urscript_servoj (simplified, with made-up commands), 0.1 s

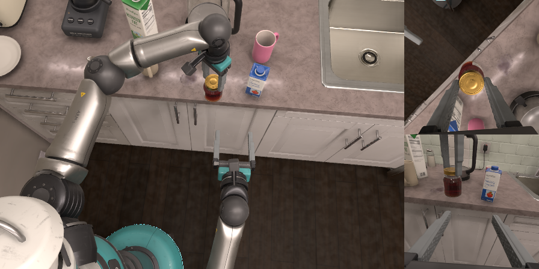R joints 39 1 -48 91 -134 45 -14, 462 235 60, 39 86 -33, 91 -41 1, 80. L joints 94 58 -79 69 -94 104 -146, 461 394 110, 1 0 -100, -40 92 0, 47. Torso joints 130. Camera 271 -21 936, 12 31 -94, 94 -35 0
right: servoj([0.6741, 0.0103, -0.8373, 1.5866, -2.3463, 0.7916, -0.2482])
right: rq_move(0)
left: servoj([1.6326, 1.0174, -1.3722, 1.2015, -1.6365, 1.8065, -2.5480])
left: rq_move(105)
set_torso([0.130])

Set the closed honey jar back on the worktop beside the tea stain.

right: servoj([0.6736, 0.0122, -0.8368, 1.5883, -2.3437, 0.7913, -0.2497])
left: servoj([1.6270, 1.0932, -1.3663, 1.1935, -1.6464, 1.8067, -2.5203])
left: rq_move(135)
